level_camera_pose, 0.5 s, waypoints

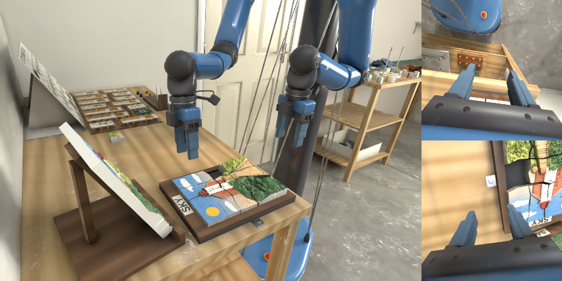R -47 345 629, 10 98 -16, 53 -18 -83, 56. L 247 325 701, 0 100 0, 51 0 -86, 60. Base. Camera 416, 2 44 90, 100 -5 0
R488586407510598484553482417056 L562581425500600500551500414060 B500500500

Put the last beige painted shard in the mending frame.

R447588435504600494554493416056
